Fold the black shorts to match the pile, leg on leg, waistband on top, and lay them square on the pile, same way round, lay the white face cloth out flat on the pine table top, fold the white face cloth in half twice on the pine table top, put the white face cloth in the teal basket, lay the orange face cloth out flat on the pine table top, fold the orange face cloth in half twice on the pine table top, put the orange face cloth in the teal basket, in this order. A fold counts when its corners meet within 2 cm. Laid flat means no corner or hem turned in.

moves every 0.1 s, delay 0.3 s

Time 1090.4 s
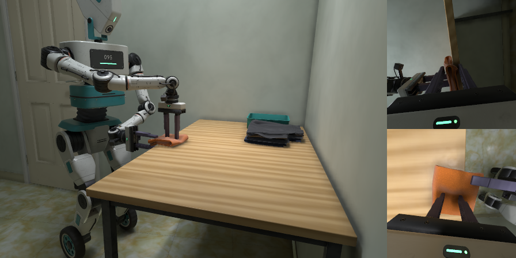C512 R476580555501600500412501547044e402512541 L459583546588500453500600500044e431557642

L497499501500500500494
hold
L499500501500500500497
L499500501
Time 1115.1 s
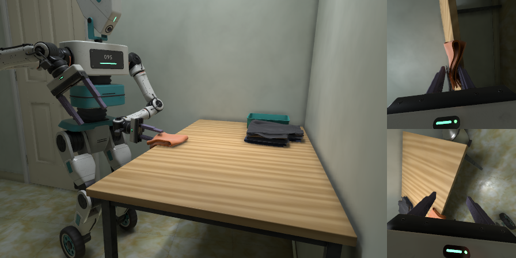C512 R411540480556583495417556506098e300496498 L463579559590512457489599505040e443554649

hold
hold
hold
hold
L501501502
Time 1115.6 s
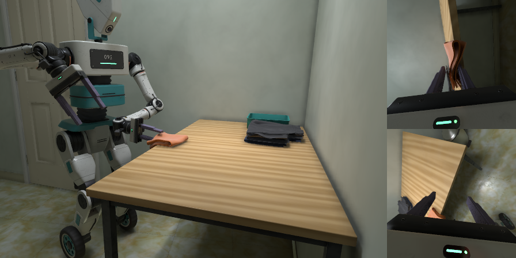C512 R410540480556583495417556506101e300495498 L463579559590512457489599505040e443554649

L502502503
L504501505501500502500
L505500506502500504500
L505500505502500506500
L504500504503500508496
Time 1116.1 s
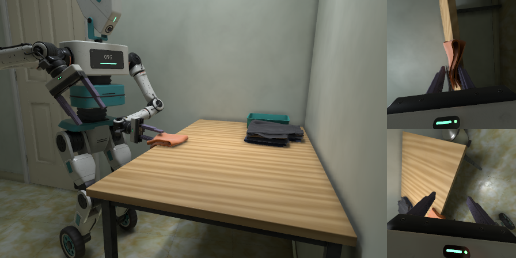C512 R410540480556583495417556506101e300495498 L464579560590512457489599505040e443554650

L504499502505500511500
L503499501506500513493
L503500500507500514500
L502501499507500514497
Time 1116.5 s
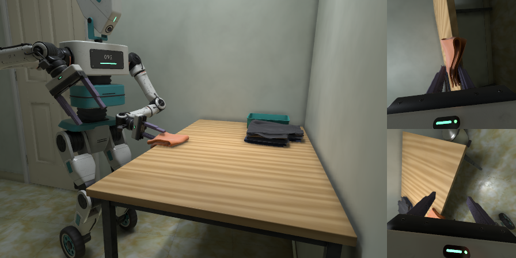C512 R410540480556583495417556506101e300495498 L466579562588524458478597510040e445553653

L501501499506500515500e507495496
L501502500506500515497
L501502500507500514500
L500502500507500514496
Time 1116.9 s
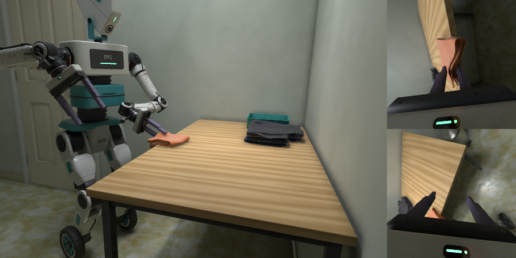C512 R410540480556583495417556506101e300495498 L467579562580546462458589520030e448551654

L500501499507500515500
L500501499506500514496
L500501500505500512500
L499501501504500509494
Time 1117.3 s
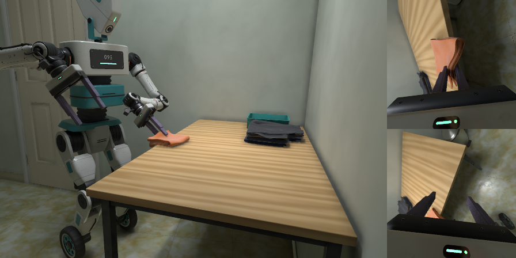C512 R410540480556583495417556506101e300496498 L467580562568566468440575528023e451549652

L499501501503500506500
L499502501502500503493
L498502501501500501493
L498502501500500500494
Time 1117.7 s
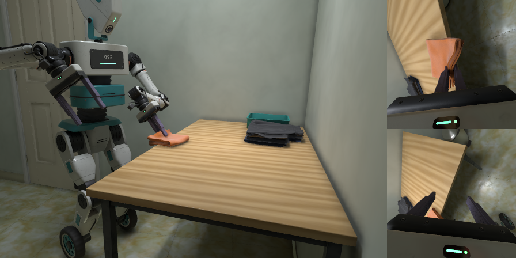C512 R410540480556583495417556506101e300496498 L467580562556579473429562534015e452548649

L498502501500500500494
L499502501500500500494
hold
L499502500
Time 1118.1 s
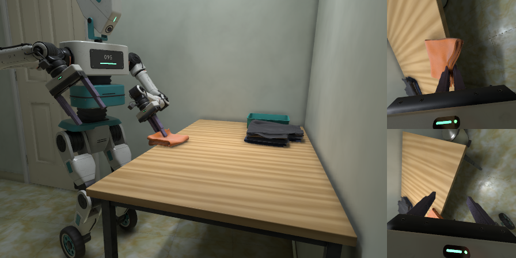C512 R410540480556583495417556506101e300496498 L466581562555579473428561534011e452548649

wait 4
L500499500501500501500
L501496500501500502500
L503492499501500502500
L505488499501500502500
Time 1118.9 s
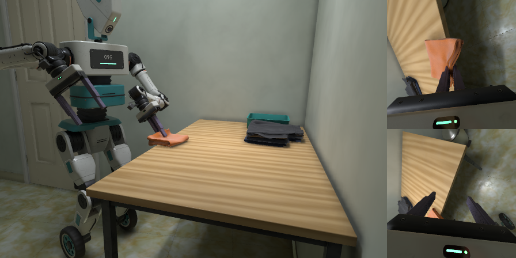C512 R410540480556583495417556506101e300496498 L466581562555579473428561534010e452548649

L506484499501500503500
L507481499501500503500
L508480498501500502500
L509481499501500502500
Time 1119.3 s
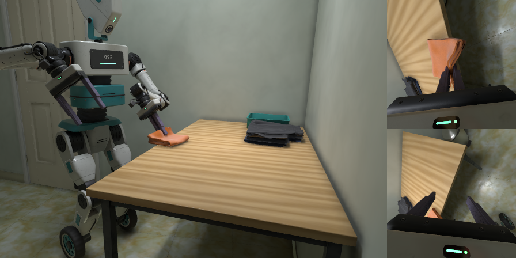C512 R410540480556583495417556506101e300496498 L467578562553581475427559535010e453546647

L509482499501500502500
L509482499501499503500
L510481499502499503500
L509481500502500502500
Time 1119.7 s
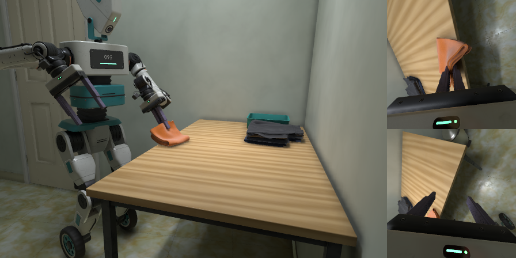C512 R410540480556583495417556506101e300496498 L470569561550583476425555536010e456543644

L509482500501500502500
L509482500501500503500
L507481501501500503500
L506480502501500503500e515481497
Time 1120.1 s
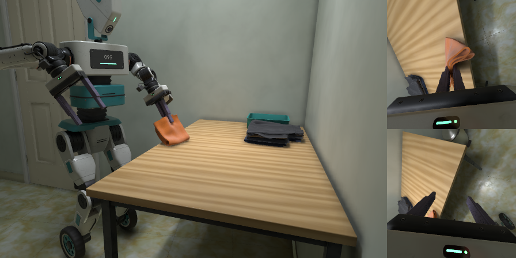C512 R410540480556583495417556506101e300496498 L474561561547586478423552537010e459539640

L505480503501500502500e522472501
L504480505501500502500e522471504
L503481507501501502500e519473506
L503482509501501502500e517475508
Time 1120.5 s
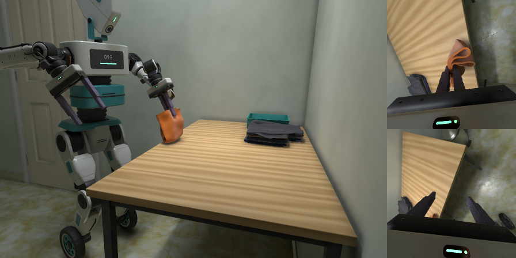C512 R410540480556583495417556506101e300496498 L478553561543588479421548537010e463533638

L503483510501501502500e515478509
L503483512501501502500e513480510
L504484513501501502500e511481511
L504484514501500502500e510482512
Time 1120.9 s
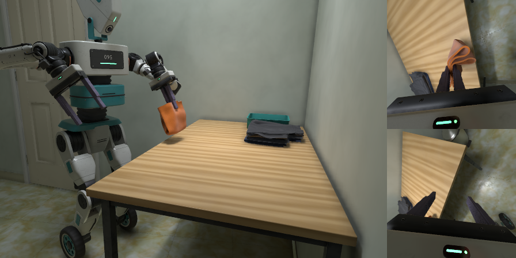C512 R410540480556583495417556506101e300495498 L479544564542589480420546538010e471521641

L504485514501500502500e509483512
L504486514501501502500e508484512
L504486515e507486513
L504487516501501502500e506486513
